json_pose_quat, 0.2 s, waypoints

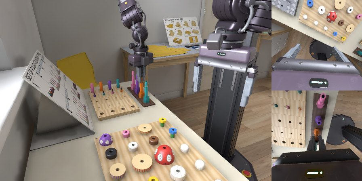R 287 -273 824, 0 0 -100, -99 17 0, 11. L 420 143 928, 0 0 -100, 0 -100 0, 110. Camera 856 304 1133, -61 -67 -42, -73 69 -3
{"right": {"position": [0.287, -0.273, 0.824], "rotation": [0.000, -0.645, 0.764, -0.001], "gripper": 0.011}, "left": {"position": [0.420, 0.143, 0.928], "rotation": [0.001, -1.000, 0.000, 0.001], "gripper": 0.110}}

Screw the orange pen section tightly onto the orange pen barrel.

{"right": {"position": [0.288, -0.273, 0.825], "rotation": [0.000, -0.468, 0.884, 0.000], "gripper": 0.000}, "left": {"rotation": [0.001, -1.000, -0.001, 0.001]}}
